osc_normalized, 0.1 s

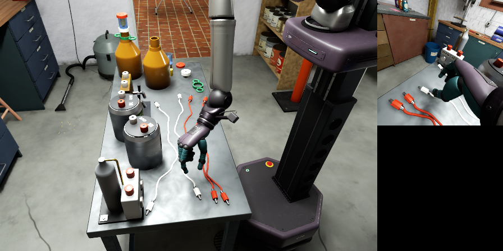R 570 174 93, 12 42 -90, 97 15 19, 21, tips 15 22 124, 15 72 125, 6 44 74, -10 40 66, -21 39 60. Base. Camera 754 671 726, -24 -72 -65, -95 32 0

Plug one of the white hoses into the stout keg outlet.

[0.000, 0.016, -0.026, 0.046, 0.073, -0.022, 0.55, 0.000, 0.000, 0.000, 0.000, 0.000, 0.000, 0.000, 0.000, 0.000, 0.000, 0.000, 0.000, 0.000, 0.000, 0.000, 0.000, 0.000, 0.000]
